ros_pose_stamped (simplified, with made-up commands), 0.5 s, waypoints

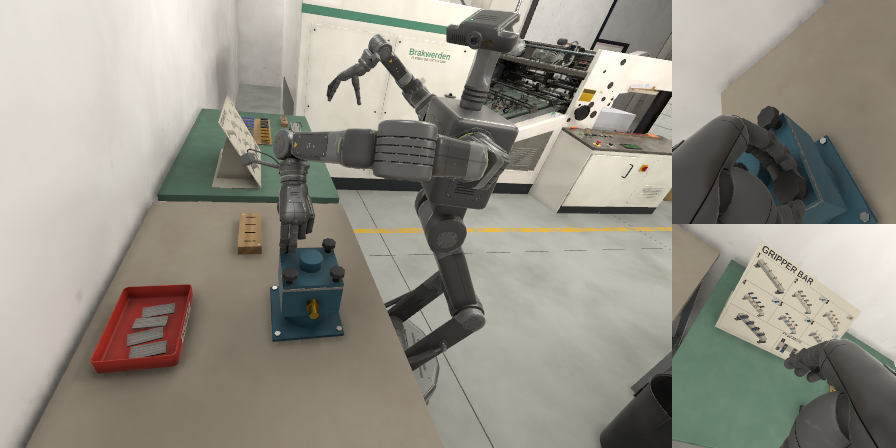R 333 -386 365, 0 0 -100, 100 0 0, 96, tips 15 -12 123, 21 106 124, 4 106 125, -13 107 122, -28 104 102. L 443 339 182, 0 1 -100, 25 -97 -1, 25, tips 15 -26 124, 24 -66 125, 6 -66 125, -10 -40 63, -21 -39 57. Base. Camera 373 945 641, -5 -84 -54, -99 -2 13
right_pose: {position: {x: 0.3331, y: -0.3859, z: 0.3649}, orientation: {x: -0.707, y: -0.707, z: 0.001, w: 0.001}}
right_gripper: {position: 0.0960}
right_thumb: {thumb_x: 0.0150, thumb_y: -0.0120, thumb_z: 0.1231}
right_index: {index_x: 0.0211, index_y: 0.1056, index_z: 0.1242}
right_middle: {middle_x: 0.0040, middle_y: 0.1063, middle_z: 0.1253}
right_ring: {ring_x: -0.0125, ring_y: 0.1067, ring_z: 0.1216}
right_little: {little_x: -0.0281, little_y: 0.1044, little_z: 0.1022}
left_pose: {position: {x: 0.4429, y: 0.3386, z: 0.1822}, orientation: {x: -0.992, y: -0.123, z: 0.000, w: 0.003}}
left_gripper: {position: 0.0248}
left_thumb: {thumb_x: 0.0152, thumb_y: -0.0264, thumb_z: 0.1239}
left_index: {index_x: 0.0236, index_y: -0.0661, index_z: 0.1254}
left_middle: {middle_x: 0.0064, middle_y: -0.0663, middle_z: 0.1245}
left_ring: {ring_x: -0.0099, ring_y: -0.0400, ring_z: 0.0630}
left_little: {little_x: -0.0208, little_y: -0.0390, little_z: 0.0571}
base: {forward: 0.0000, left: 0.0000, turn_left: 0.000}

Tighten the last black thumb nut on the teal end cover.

right_pose: {position: {x: 0.3318, y: -0.3851, z: 0.3654}, orientation: {x: -0.707, y: -0.707, z: 0.001, w: 0.001}}
left_pose: {position: {x: 0.4419, y: 0.3387, z: 0.1818}, orientation: {x: -0.894, y: 0.448, z: 0.001, w: 0.000}}
left_gripper: {position: 0.0092}
left_thumb: {thumb_x: 0.0163, thumb_y: -0.0455, thumb_z: 0.1181}
left_index: {index_x: 0.0226, index_y: -0.0558, index_z: 0.1225}
left_middle: {middle_x: 0.0055, middle_y: -0.0580, middle_z: 0.1217}
left_ring: {ring_x: -0.0099, ring_y: -0.0402, ring_z: 0.0582}
left_little: {little_x: -0.0207, little_y: -0.0398, little_z: 0.0533}
base: {forward: 0.0000, left: -0.0001, turn_left: 0.000}
